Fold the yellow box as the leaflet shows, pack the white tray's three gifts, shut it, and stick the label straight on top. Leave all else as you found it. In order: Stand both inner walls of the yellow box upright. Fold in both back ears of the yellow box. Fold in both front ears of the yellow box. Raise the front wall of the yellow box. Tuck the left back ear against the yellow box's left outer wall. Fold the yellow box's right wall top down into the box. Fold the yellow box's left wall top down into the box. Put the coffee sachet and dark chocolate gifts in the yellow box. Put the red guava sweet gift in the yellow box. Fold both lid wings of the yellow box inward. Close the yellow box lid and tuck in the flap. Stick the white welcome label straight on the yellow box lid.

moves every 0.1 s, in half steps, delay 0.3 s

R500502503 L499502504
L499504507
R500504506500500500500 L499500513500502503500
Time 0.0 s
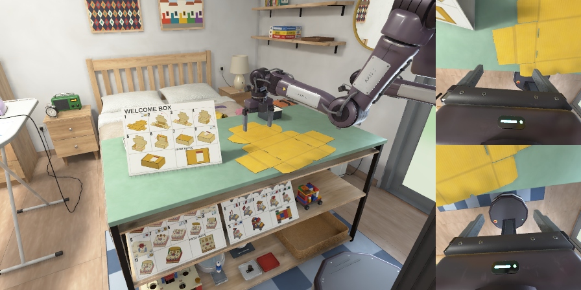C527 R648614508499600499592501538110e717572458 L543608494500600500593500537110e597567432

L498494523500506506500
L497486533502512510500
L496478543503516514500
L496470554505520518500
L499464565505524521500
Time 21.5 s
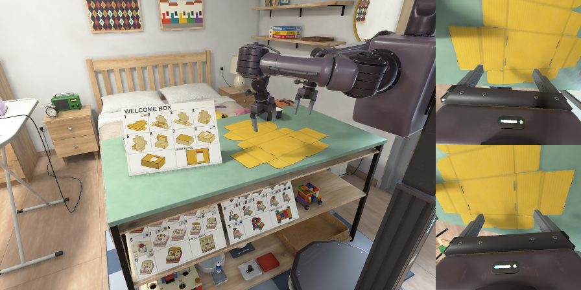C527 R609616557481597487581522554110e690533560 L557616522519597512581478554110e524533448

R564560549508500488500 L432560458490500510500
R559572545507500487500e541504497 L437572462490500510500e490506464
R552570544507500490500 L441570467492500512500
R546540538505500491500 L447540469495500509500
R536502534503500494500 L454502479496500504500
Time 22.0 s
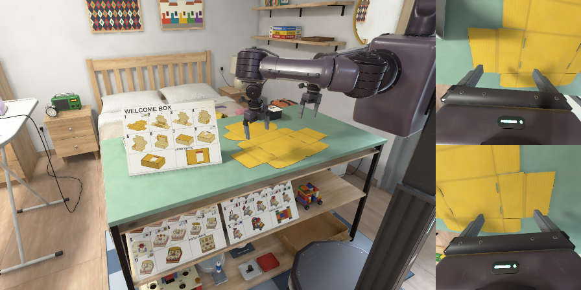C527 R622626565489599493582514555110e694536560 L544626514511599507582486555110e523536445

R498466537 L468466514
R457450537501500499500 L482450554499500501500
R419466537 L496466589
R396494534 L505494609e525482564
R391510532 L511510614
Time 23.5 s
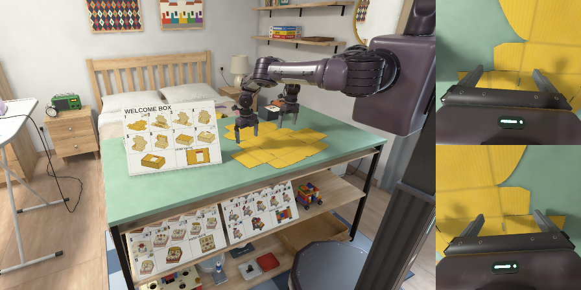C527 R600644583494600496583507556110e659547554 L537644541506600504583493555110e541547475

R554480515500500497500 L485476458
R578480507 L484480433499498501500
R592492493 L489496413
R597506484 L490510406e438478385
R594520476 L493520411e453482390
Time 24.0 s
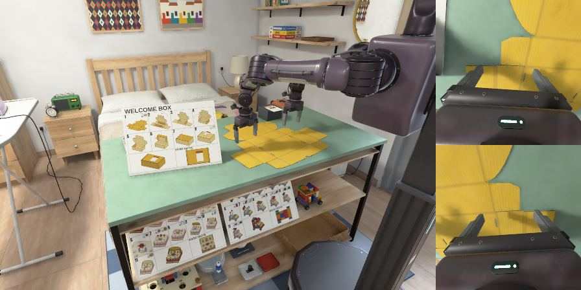C527 R608640584495600497583506556110e666544557 L535640534505600504583494556110e536544470

R583534476499498499500 L496534422
R567546481e588496494 L497546439
R539552487 L497552465
R514552494 L498550487
R501542501 L499538501
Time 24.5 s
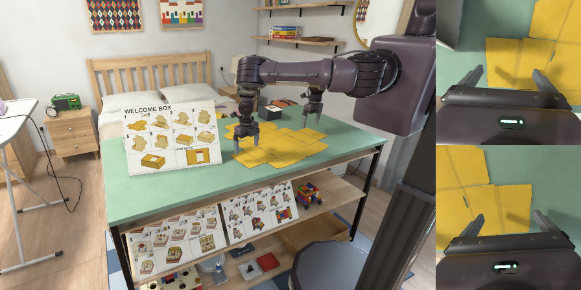C527 R633643578495600497582506556110e693542560 L533644509504600503583495556110e524542448

R496526504 L500526503
R496516502 L502518504
R493512499 L503514506
R491510497 L506510508
R489508498 L509510511
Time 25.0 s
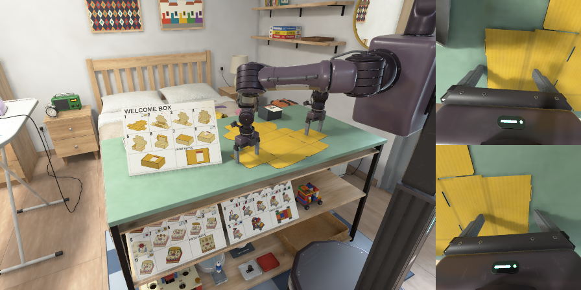C527 R637653576495600497582506556110e696546560 L534653506505600503583494556110e524547445

R486506498 L512508514
R486506498 L515508517
R490506499 L512508514
R489504498 L513506512
R487502496 L515504514
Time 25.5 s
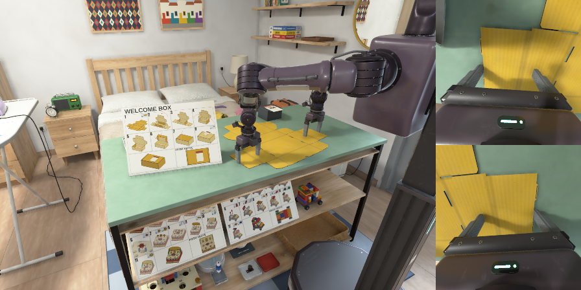C527 R634653574496600497582505556110e694547560 L535653507503600502582496557110e524547447

hold
R486500498 L512502514
hold
hold
hold
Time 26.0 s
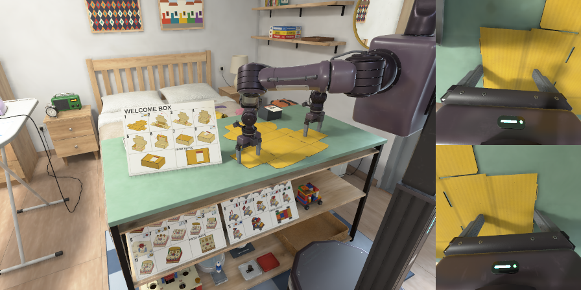C527 R635653574497600498583504556110e693547560 L536653507502600502582497557110e525547448

hold
R484500496 L510500512
R484496496 L510496512
R484492496 L510492512
R486490495 L509488514
R486488495 L509486514
R484484496 L510484515
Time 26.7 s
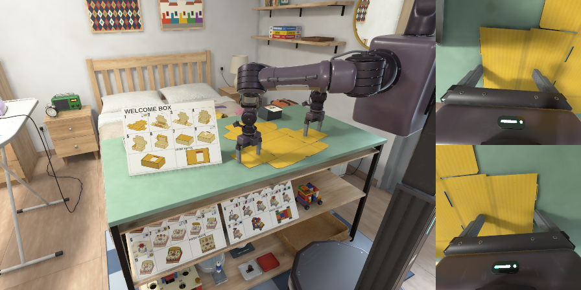C527 R635652574497600498583504556110e693546560 L536653507503600502582497557110e524547448

R484480496 L512480514e489472471
R484480496e535474497 L512478514
R486490498 L510488512
R489500498
hold
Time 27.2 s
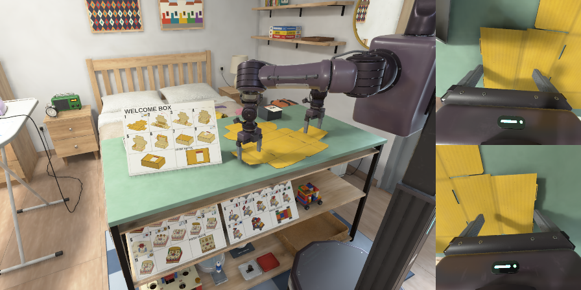C527 R634647574497600498583504556110e694544560 L536648507503600502582497557110e524544447

hold
R487496496 L509494514
R481486494 L513484515
R478482491 L518480519
R477484489 L519484518
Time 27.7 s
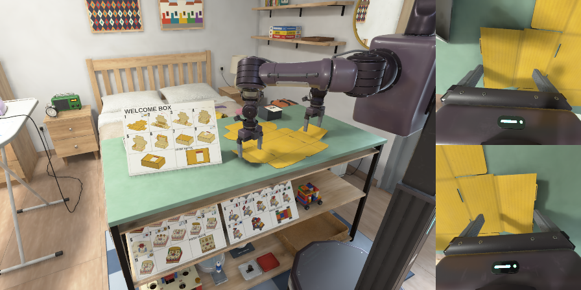C527 R633645573497600498583504556110e694543560 L537646508503600502582496557110e524543447

R477488489 L520488519
R480494492 L515494517
R496512502 L502510507
R512530514 L484530496
R522542521 L477542489
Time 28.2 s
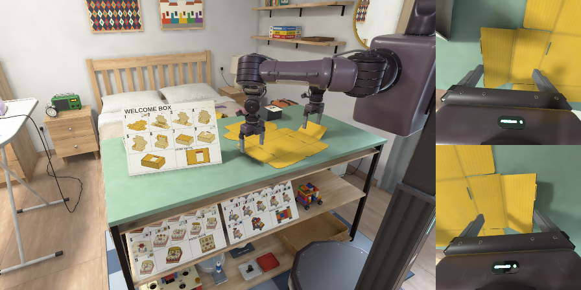C527 R630640571497600498583504556110e693540560 L540640510502600502582497557110e524541448

R522546521 L474544490
R520548519 L476548488
R518546516e530504498 L480548489
R510536510e527496498 L489536495
R500522506 L494522500
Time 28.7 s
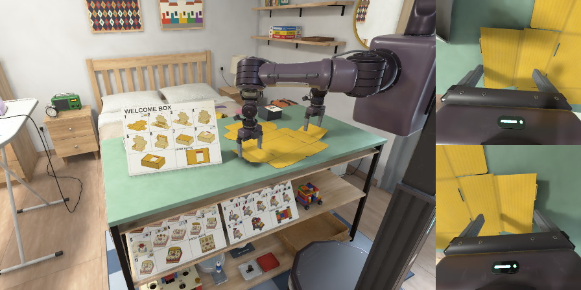C527 R634646574496600497582505557110e696543560 L536646508504600503583495556110e524543446

R497512503 L496512504
R499508504
R499506504
hold
hold
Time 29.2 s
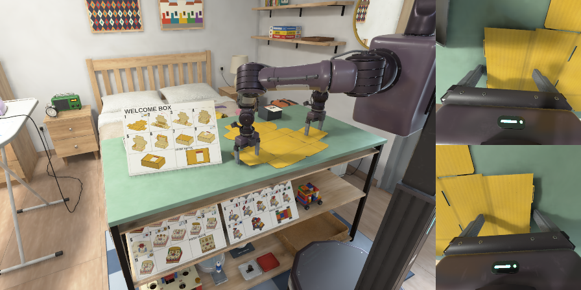C527 R637653575495600497582506556110e695546560 L534653506505600503583495556110e524547446

hold
L496506502
L496508502
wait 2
R492506500 L503508506
R486506495 L507508510
R484504493 L513506512
R487502496 L513504512
R493496502 L507498510501500496500
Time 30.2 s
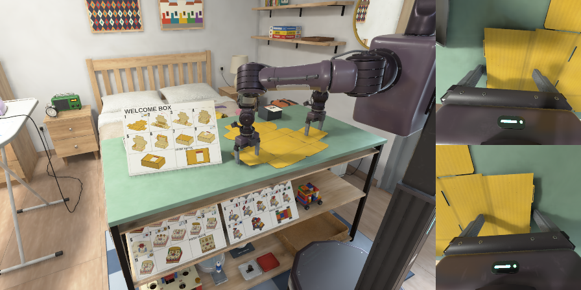C527 R636653575495600497582506556110e695546560 L534653506504600503583495556110e524547446

R493488502499500501500 L503488508
R490476499 L503476508
R489464498499500501500 L505464510501502499500
R486452495 L510452512e488464466
R481442491499500501500 L515442517501500499500
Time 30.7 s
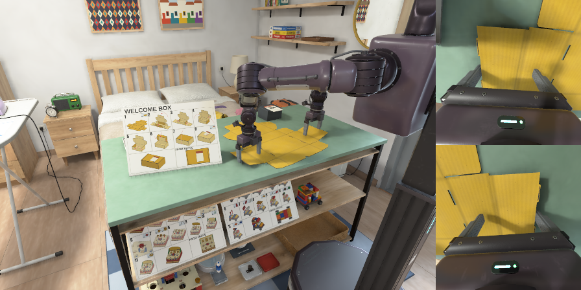C527 R634651574495600497583506556110e694545560 L536651507505600503582494556110e524547447

R471434487497500503500e532460498 L523434522501500496500
R464428483495500506500e528454496 L532428527504500493500
R452428475492500509500 L542428534505500491500
R447434469492500512500 L548434540505500489500
R442444465492500512500 L554444542507500487500
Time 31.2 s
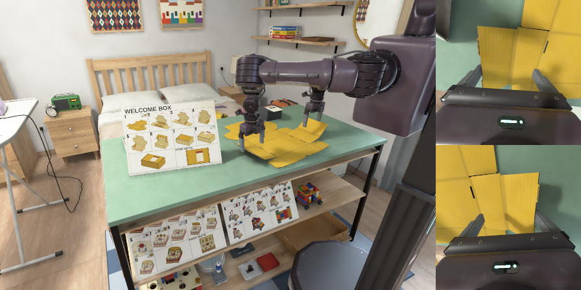C527 R630636571493600496582508556110e696539560 L541636510507600505583492556110e523540445

R439452465492500509500 L557452545508500488500
R441466464492500509500 L554464542507500490500e500480494
R451478470493500507500 L544476535504500493500
R496502502500500500500e523488496 L500504506499500499500
R541528535504498493500e542490496 L454530476495500506500
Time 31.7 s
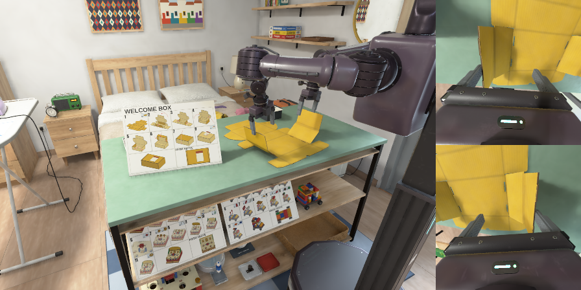C527 R616618561484598489581520555110e694533560 L555618520516598511581480555110e524535447

R562550548507500490500e554500495 L432550458493500510500
R562562548508500488500 L432560458492500512500
R558570546508500488500 L437570462492500512500
R554570542505500489500 L442570465493500510500
R549540538505500491500 L449540469493500507500
